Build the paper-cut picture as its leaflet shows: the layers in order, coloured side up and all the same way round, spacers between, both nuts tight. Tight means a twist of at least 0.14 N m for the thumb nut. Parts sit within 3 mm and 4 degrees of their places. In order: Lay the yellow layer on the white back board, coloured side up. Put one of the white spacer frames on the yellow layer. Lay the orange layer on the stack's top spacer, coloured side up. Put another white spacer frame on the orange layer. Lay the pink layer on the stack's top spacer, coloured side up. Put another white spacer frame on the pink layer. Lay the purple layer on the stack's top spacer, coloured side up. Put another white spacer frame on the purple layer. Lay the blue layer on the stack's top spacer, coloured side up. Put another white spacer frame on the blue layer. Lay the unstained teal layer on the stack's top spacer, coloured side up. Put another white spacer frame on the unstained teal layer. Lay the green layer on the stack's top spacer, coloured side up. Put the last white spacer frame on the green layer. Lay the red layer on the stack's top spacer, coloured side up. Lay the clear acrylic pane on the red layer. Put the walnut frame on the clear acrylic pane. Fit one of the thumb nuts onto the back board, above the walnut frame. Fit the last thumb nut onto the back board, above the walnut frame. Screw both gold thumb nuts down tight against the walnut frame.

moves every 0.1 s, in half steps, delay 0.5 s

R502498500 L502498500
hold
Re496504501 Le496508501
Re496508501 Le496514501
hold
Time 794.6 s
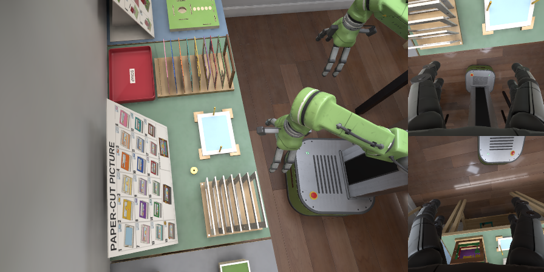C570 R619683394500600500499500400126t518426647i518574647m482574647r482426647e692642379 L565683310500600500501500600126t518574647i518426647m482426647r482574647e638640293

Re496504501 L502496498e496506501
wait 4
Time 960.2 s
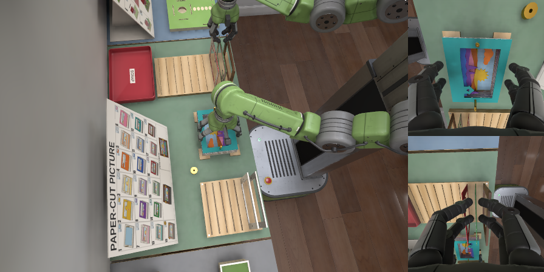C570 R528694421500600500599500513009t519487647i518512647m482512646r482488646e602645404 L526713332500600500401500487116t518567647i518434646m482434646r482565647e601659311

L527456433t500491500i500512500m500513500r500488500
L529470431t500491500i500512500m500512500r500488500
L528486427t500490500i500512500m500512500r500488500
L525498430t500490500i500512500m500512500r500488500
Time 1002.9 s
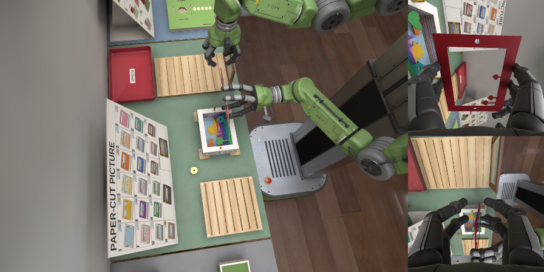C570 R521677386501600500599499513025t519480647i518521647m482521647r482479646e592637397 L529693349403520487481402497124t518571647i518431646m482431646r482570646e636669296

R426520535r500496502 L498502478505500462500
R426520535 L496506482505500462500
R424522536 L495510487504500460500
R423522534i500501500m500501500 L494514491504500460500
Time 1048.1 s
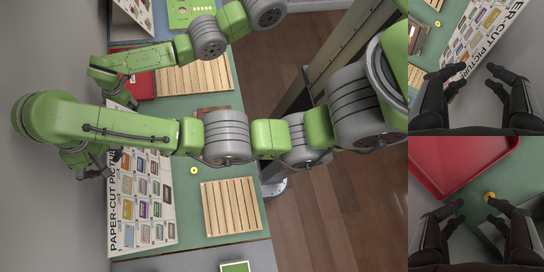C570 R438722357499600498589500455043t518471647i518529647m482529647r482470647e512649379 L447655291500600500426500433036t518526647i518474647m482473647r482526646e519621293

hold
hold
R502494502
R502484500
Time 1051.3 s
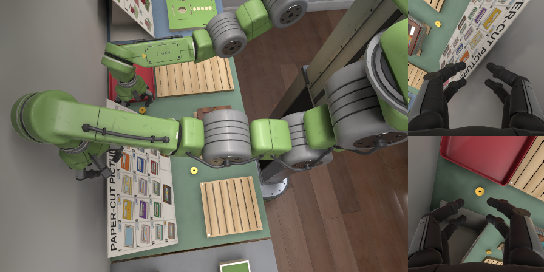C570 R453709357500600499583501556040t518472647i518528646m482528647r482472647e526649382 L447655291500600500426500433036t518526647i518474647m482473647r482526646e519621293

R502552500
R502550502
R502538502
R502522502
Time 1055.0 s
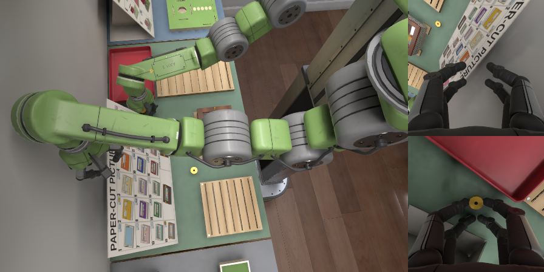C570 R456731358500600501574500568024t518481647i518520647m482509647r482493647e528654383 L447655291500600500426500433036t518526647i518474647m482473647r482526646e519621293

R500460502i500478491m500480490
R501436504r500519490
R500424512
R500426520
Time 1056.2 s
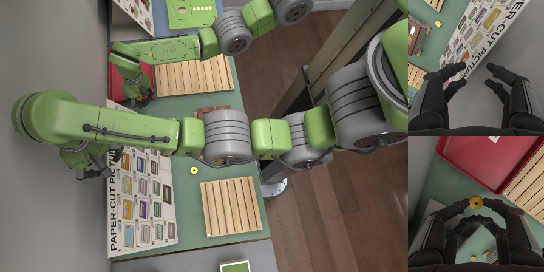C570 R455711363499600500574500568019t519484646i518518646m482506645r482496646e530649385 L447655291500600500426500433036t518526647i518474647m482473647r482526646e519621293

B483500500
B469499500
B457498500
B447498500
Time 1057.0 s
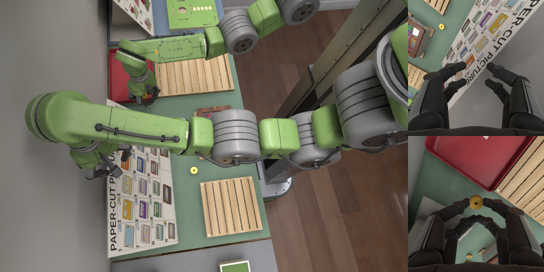C570 R466711365500600501574500568019t519483646i518518646m482506645r482496646e543649387 L457656292500600500426500433036t518526647i518474647m482473647r482526646e531620295

B445499500
R498502500 B453499500
B464499500
B476499500
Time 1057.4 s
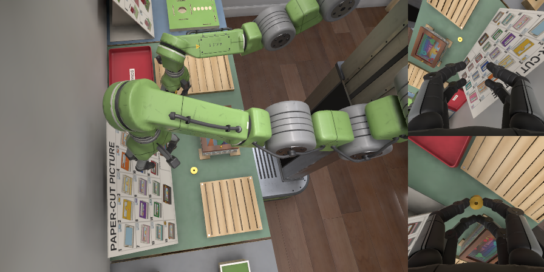C570 R494710369499600500574500568019t519484646i518518646m482506645r482496646e568649390 L486655297500600500426499433036t518526647i518474647m482473647r482526646e557621299

B489499500
hold
hold
hold
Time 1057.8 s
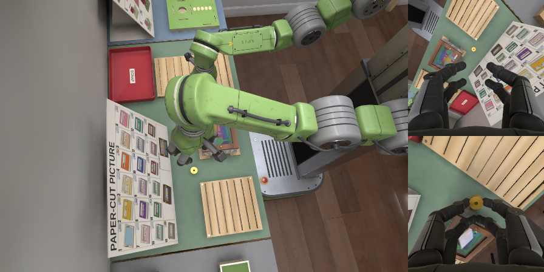C570 R514710372499600500574500568019t519484646i518518646m482506645r482496646e588649393 L506655300500600500426499433036t518526647i518474647m482473647r482526646e577621302

hold
hold
hold
hold
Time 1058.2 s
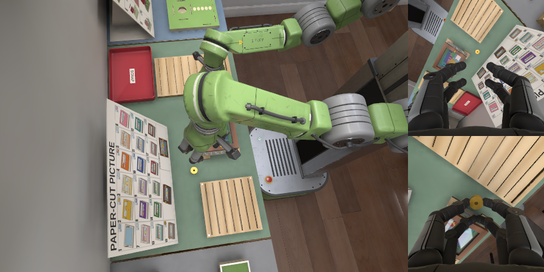C570 R516710373499600500574500568019t519484646i518518646m482506645r482496646e591649394 L508655300500600500426499433036t518526647i518474647m482473647r482526646e580621303

hold
hold
R500496500 L500510500t500505500i500495500m500496500r500505500
R504490499500498500500 L504524499
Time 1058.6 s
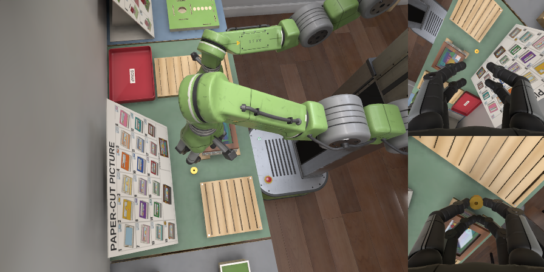C570 R516710373499600500574500568019t519484646i518518646m482506645r482496646e591649394 L508655300500600500426500433036t518526647i518474647m482473647r482526646e580621303

R506484499500492500500 L506548499m500496500e504534499
R506484499500484500500 L504572497t500501500e510540498
R507488495500476500500e496496499 L501590496e510546498
R507492493500468500500 L499598496
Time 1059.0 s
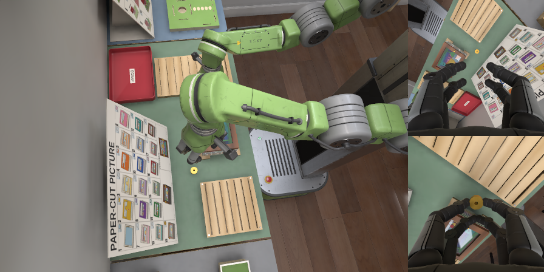C570 R516710373499600500574500568019t519484646i518518646m482506645r482496646e591649394 L507656300500600500426500433038t518527647i518473647m482473647r482527646e580621303

R507494493500464500500 L497600496
R507496493500462500500 L499600496
R509496492500462500500 L502600498500500502500
R509494492500462500500 L502598498
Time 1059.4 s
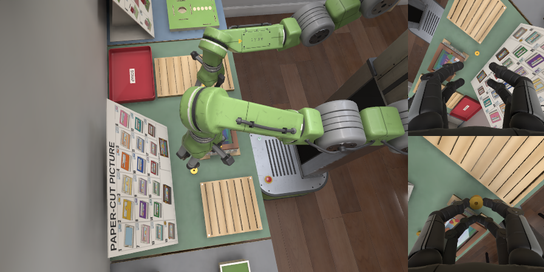C570 R517708372499600500568500573019t519484646i518518646m482506645r482496646e591648394 L508668300500600500426500433046t518531647i518469647m482469647r482531647e581627303

R509494492500462500500 L502594498
R509496492500462500500 L502590498
R509496492500462500500 L500580498
R509496492500462500500 L502572498
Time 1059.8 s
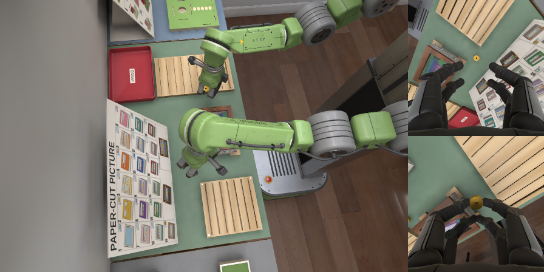C570 R518707370499600500542500591019t519484646i518518646m482506645r482496646e592647394 L507693299501600500426500433046t518531647i518469647m482469647r482531647e583641302

R509494492500462500500 L502562500
R509496492500462500500 L502554500500500502500
R509496492500462500500 L502536500
R509496492500462500500 L502522500
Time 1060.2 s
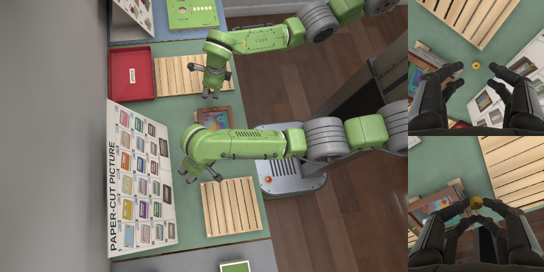C570 R519706368499600500515500599019t519484646i518518646m482506645r482496646e593646393 L507712298501600500426501433046t518531647i518469647m482469647r482531647e584648302

R509494492500462500500 L502508500
R509494492500462500500
R509496492500462500500
R509496492500462500500
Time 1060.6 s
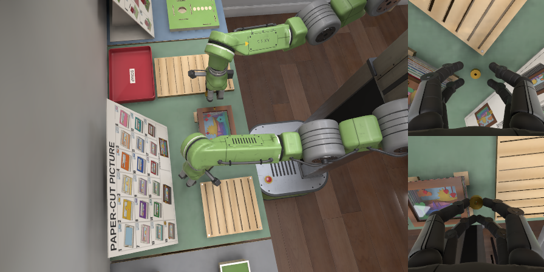C570 R521706366499600500487500599019t519484646i518518646m482506645r482496646e594645393 L507724298501600500426501433046t518531647i518469647m482469647r482531647e583650302

R509496492500462500500
R509496492500462500500
R507494493500462500500
R507494493500462500500
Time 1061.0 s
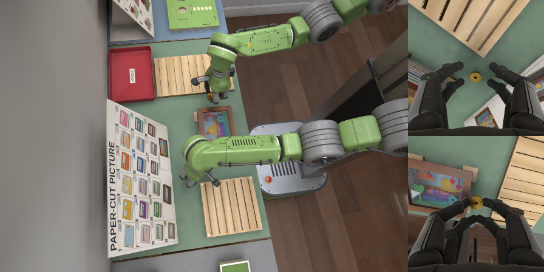C570 R522705365499600500459500591019t519484646i518518646m482506645r482496646e595644393 L507725298500600500426500433046t518531647i518469647m482469647r482531647e583651302

R509496492500464500500
R509496492500468500500
R505496495500478500500
R504498497500488498500
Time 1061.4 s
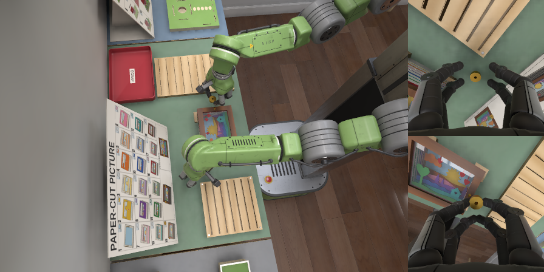C570 R523704363499600500435500576019t519484646i518518646m482506645r482496646e595643392 L507725298500600500426500433046t518531647i518469647m482469647r482531647e583651302

R502498500500494498500
hold
hold
Rt500515493i500479492
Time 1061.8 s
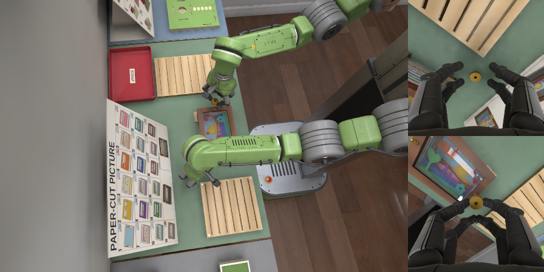C570 R525703361500600500419499559019t519484646i518518646m482506645r482496646e596642392 L507725298500600500426500433046t518531647i518469647m482469647r482531647e583651302

hold
L502502502500494500500
L505504503500488500500
L505508503500488500500
L504514501500492500500
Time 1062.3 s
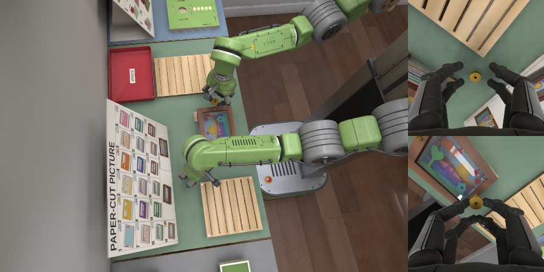C570 R525703361501600500418500557019t519484646i518518646m482506645r482496646e595642392 L507725298500600500426500433046t518531647i518469647m482469647r482531647e583651302

L502516502500496502500
L502516502
L504514501
L502508500
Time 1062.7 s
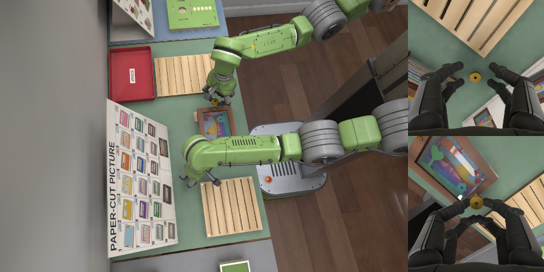C570 R525703361500600500418500557019t519484646i518519646m482506645r482496646e595642392 L507726298500600500430500429046t518531647i518469647m482469647r482531647e583651302

L502502500
hold
Lt500497500i500503500m500503500r500497500
Lt500495500i500505500m500505500r500495500
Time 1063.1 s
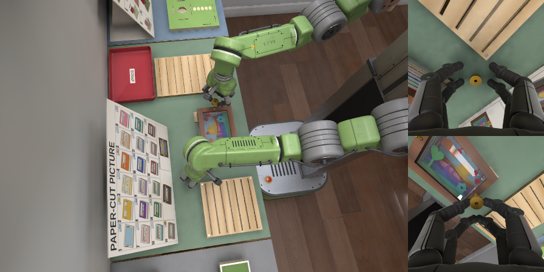C570 R525703361500600500418500557019t519484646i518519646m482506645r482496646e595642392 L507729299500600500432500427046t518531647i518469647m482469647r482531647e583652302

Lt500495500i500505500m500505500
Lt500495500i500506500m500506500r500495500
Lt500495500i500505500m500505500r500495500
Lt500495500i500506500m500506500r500495500
Lt500495500i500506500m500506500r500495500
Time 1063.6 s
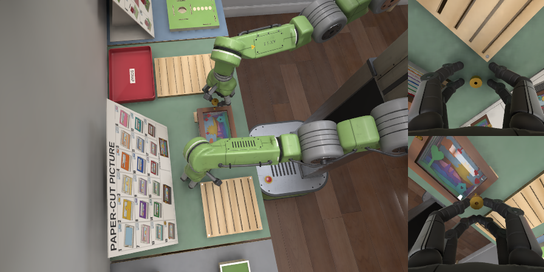C570 R525703361500600500418500557019t519484646i518519646m482506645r482496646e595642392 L507730299499600500432500427042t518529647i518471647m482471647r482529647e583652302

Lt500495500i500506500m500506500r500495500
Lt500495500i500506500m500506500r500495500
Lt500495500i500506500m500501500r500498500
Lt500495500i500506500r500501500
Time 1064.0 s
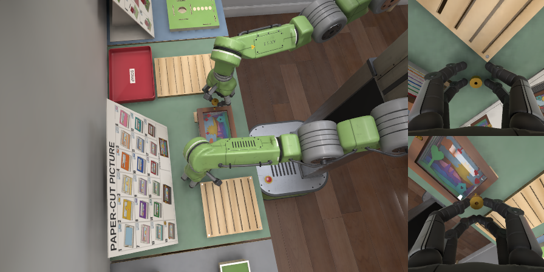C570 R525703361500600500418500557019t519484646i518519646m482506645r482496646e595642392 L507730299499600500432500427029t518522647i518477647m482477647r482523646e583652302

Lt500495500i500506500
Lt500495500i500506500
Lt500495500i500506500r500499500
Lt500495500i500506500
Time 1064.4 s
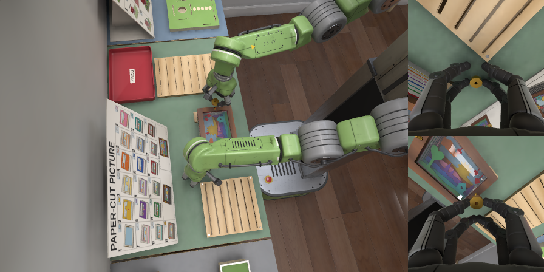C570 R525703361500600500418500557019t519484646i518519646m482506645r482496646e595642392 L507730299499600500432500427016t518516647i518484647m482481647r482520647e583652302

Lt500495500i500505500
Lt500499499i500503498m500505498r500496498
Rt500514495i500477491 Lt500495497i500509495m500512496r500489496
Lt500490494i500516491m500519493r500482493
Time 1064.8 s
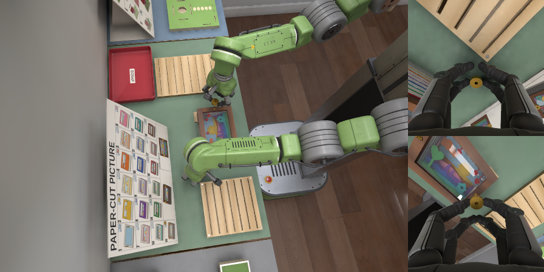C570 R525703361500600500418500557019t519484646i518519646m482506645r482496646e595642392 L507730299499600500432500427003t518509647i518491647m482481647r482521647e583652302

Lt500487493i500520489m500522490r500478491
Lm500521491
Lr500479492
hold
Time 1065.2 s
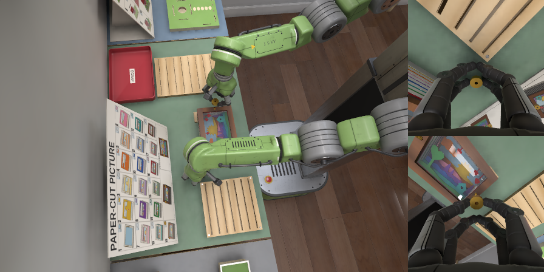C570 R525703361500600500418500557019t519484646i518519646m482506645r482496646e595642392 L507731299500600500432500427000t518507646i518494646m482482646r482520646e583652302

hold
hold
hold
hold
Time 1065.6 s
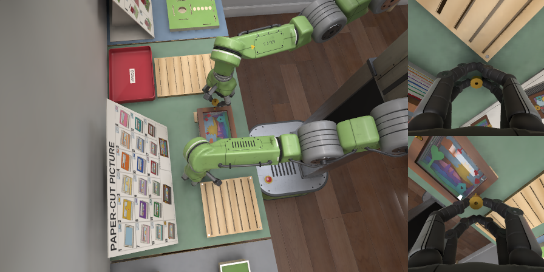C570 R525703361500600500418500557019t519483647i518518646m482506645r482496646e595642392 L507731299499600500432500427000t518506645i518495645m482484646r482519646e583652302

hold
hold
Rt500515493i501479491
hold
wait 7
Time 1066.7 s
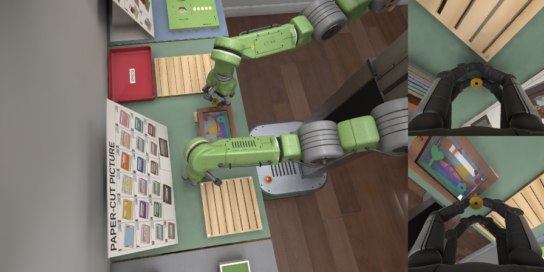C570 R525703361500600500418500557019t519484646i518518646m482506645r482496646e595642392 L507731299499600500432500427000t518506645i518495645m482484646r482519646e583652302

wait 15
L502494500
L502484500
L502464502
L502446502
L502426502500498500500
L504416501500496498500
L505426505500492498500
L508444509500484498500
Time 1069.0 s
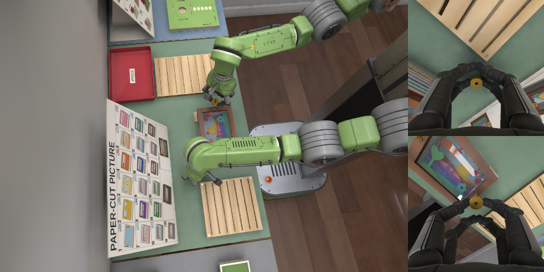C570 R525703361501600500418500557019t519484646i518518646m482506645r482496646e595642392 L507727299499600500432500427000t518506645i518495645m482484646r482519646e584652302

L511468512500476498500
L513486514500470500500
L516496517500466500500
L516496517500462500500
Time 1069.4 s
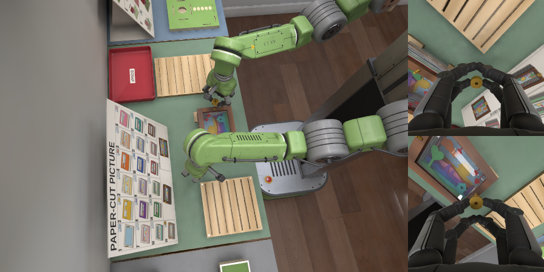C570 R525703361501600500418500557019t519484646i518518646m482506645r482496646e595642392 L507711299499600500434499425000t518506645i518495645m482484646r482519646e585649302

L518498517500460498500
L518498519500462498500
L516498519500462500500
L518498519500462500500
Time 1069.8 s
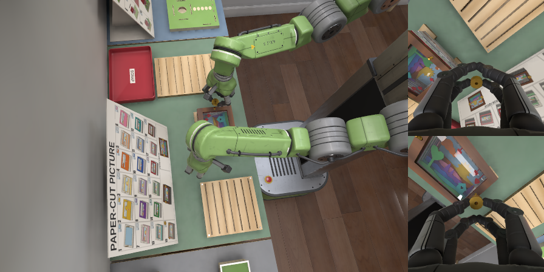C570 R525703361501600500418500557019t519484646i518518646m482506645r482496646e595642392 L510707302499600500452499412000t518506645i518495645m482484646r482519646e588650304

L518498517502462500500
L516498517500462500500
L518498519500462500500
Ri501479491 L518498519500462500500
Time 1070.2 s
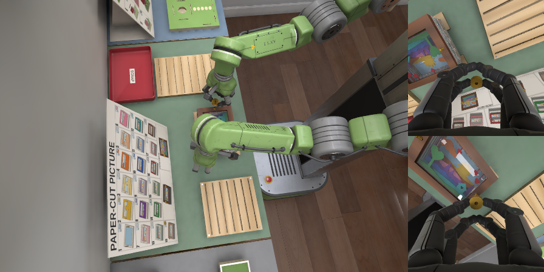C570 R525703361500600500418500557019t519484646i518518646m482506645r482496646e595642392 L513707305500600499475499403000t518506645i518495645m482484646r482519646e590651305

Ri501479491 L518498517500462500500
Ri501479491 L518498517500462500500
Ri501479491 L516498517500462500500
Ri501479491 L516498517500462500500
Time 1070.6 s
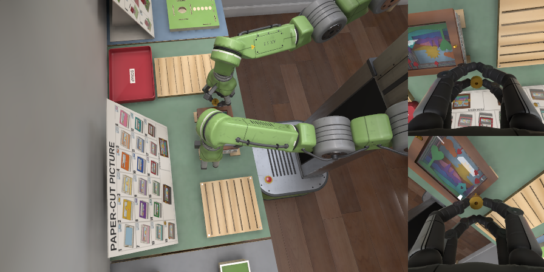C570 R525703361500600500418500557019t519484646i518518646m482506645r482496646e595642392 L516707309500600499508500400000t518506645i518495645m482484646r482519646e593654306

Ri501479491 L518498519500462500500
Ri501479491 L518498519502464500500
Ri501479491 L516498517502464500500
Ri501479491 L515498515500464500500
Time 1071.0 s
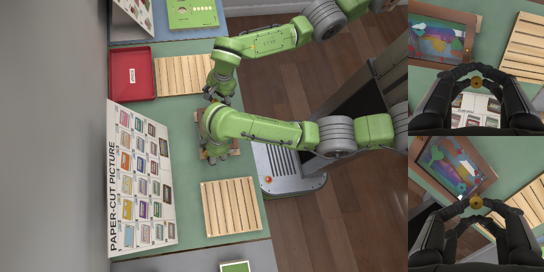C570 R525703361500600500418500557019t519484646i518518646m482506645r482496646e595642392 L520707313500600499536499407000t518506645i518495645m482484646r482519646e596656307

Ri501479491 L516498517500464500500
Ri501479491 L518498517500464500500
Ri501479491 L518498517500462500500
Ri502479491 L518498517500462500500
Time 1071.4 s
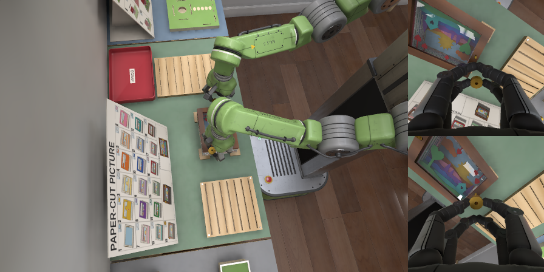C570 R525703361500600500418500557019t519484646i518518646m482506645r482496646e595642392 L523707317500600500560500420000t518506645i518495645m482484646r482519646e599657308

Ri502479491 L516498517500464500500
Ri502479491 L513498516500468500500
Ri502479491 L511498512500478500500
Ri502479491 L507498507500488500500
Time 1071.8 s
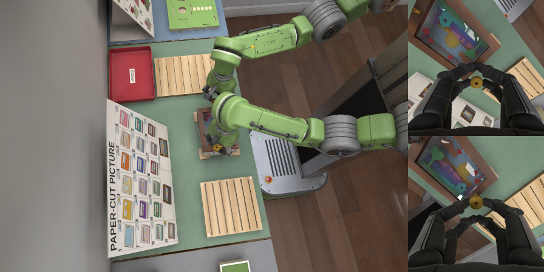C570 R525703361501600500418500557019t519484646i518518646m482506645r482496646e595642392 L526706320500600500577500437000t518506645i518495645m482484646r482519646e601658309

Ri502479491
Ri502479491 L504498499500498500500
Ri502479491 L502498500
Ri502479491
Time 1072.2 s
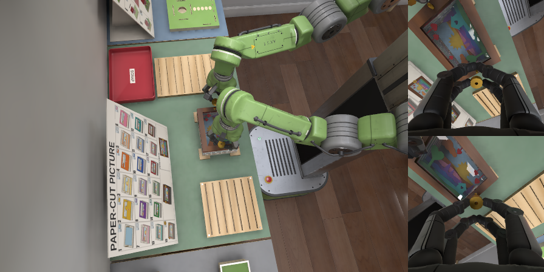C570 R525703361500600500418500557019t519484646i518518646m482506645r482496646e595642392 L528706324500600499591500458000t518506645i518495645m482484646r482519646e603660310

Ri502479491
Ri502479491
Ri502479491
Ri502479491
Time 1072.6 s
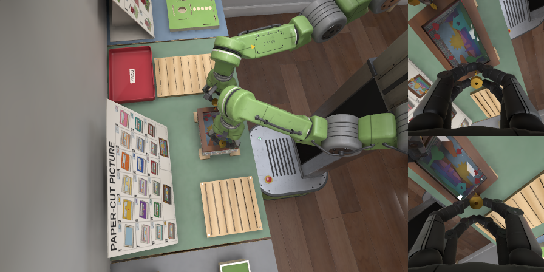C570 R525703361500600500418500557019t519484646i518518646m482506645r482496646e595642392 L529706324500600499592500462000t518506645i518495645m482484646r482519646e603660310

Ri502479491
Ri502479491
Ri502478491
Ri502478491
Ri502479491
Ri502479491
Ri502479491
Ri502478491
Ri502478491
Ri502479491
Ri502479491
Ri502478491
Ri502478491
Ri502478491
Ri502479491
Ri502479491
Ri502478491
Ri502478491
Ri502478491
Ri502478491
Ri502478491
Ri502478491
Ri502478491
Ri502478491
Ri502478491
Ri502478491
Ri502478491
R504500501i502478491
Ri502478491
R504498501i502478491
R504498501i502478491
R504498499i502478491
Ri502478491
R502498500i502478491
Ri502478491
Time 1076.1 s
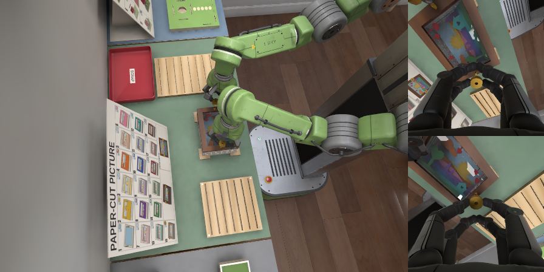C570 R525704361500600500418500557019t519484646i518518646m482506645r482496646e596642392 L529706324500600499592500462000t518506645i518495645m482484646r482519646e603660310

Rt499514494i502478491
Ri502478491
Ri502478491
Ri502478491
Ri502478491
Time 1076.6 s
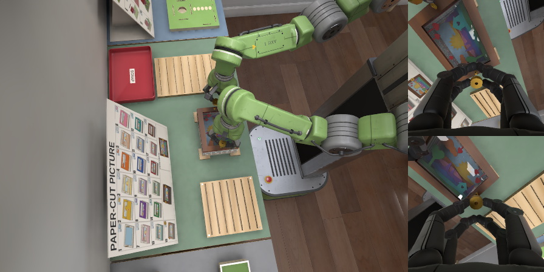C570 R525703361500600500418500557019t519483646i518518646m482506645r482496646e596642392 L529706324500600499592500462000t518506645i518495645m482484646r482519646e603660310

Ri502478491
Ri502478491
Ri502478491
R502500500i502479491m500481490 L500500500i500518490
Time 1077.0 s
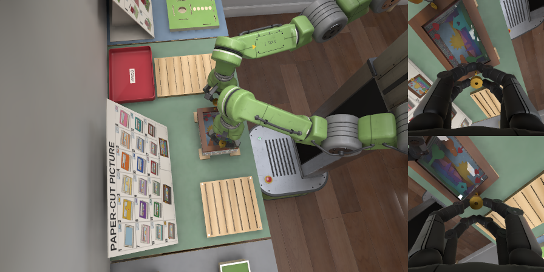C570 R525703361500600500418500557019t518483646i518518646m482506645r482496646e596642392 L529706324500600499592500462000t518506645i518495645m482484646r482519646e603660310

R502504500i502479491 L500504500r500480492
R502512502i502479491r500518490 L500510502t500489494m500520491
R502522502i502480491 L500514502i500517491m500519492
R502528500t501514495i502480492m500482491 L502516500
R502530500498500502500i502480492 L502516500
R502526500i501480492 L502516500
R502518502i501480492 L502514500t500489495
R502510502i501480492 L502510500
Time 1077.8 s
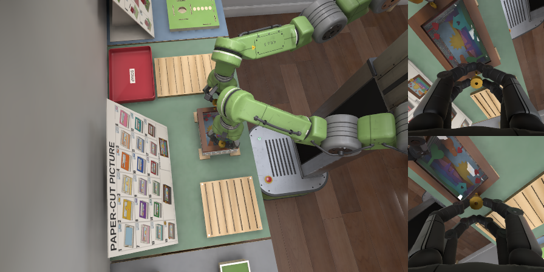C570 R525706361501600500418500557019t518483646i518518646m482506645r482496646e596643392 L528708324500600499592500462000t518506645i518495645m482484646r482519646e603660310

R502510500i501480492 L502508502
R502508500500504500500i501481492 L504508499500504500500
R504504499500514500500t500512495m500482491r500517492 L504506499500516500500t500488494i500515492m500516493r500483494
R505504497500526500500 L504504499500526500500
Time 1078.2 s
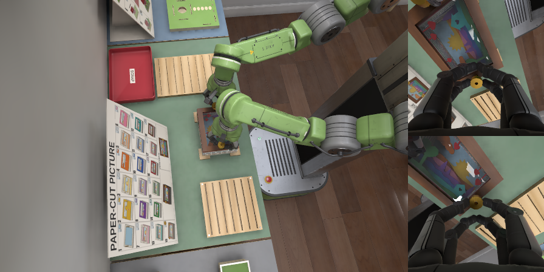C570 R525712361500600500418500557019t519483647i518518646m482506646r482496646e596645392 L528712324500600499592500462000t518506645i518495645m482484646r482519646e603661310

R505504497502534500500 L505504497500534500500e504494499
R505504497502536500500m500481490r500518491 L507504496500536500500r500482493
R505504497500538500500 L507504496502538500500
R505504497500534500500t500508497i500488496m500488494r500512494 L505504497502534498500t500488494i500514493m500516494r500483493
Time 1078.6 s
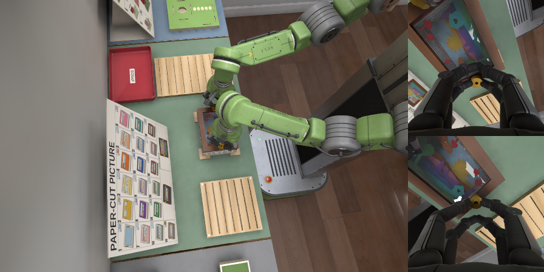C570 R525714361500600499419500559013t519486646i518515645m482505646r482497645e596646392 L529714324500600499591500459000t518506646i518498644m482487645r482516645e604662310

R504504497502522500500t500502499i500498499m500498499r500502499 L504504497500522498500t500498497i500502497m500507497r500490496
R504504499502510500500t500500499i500499500m500501500r500499500 L504502497500512500500t500511499i500486501m500495500r500501499
Rt500500499i500500499m500501500r500499500 Lt500517500i500479502m500490501r500506500
R500504500t500499500i500500499m500501500r500498500 L500504498i500480503m500490501r500506501
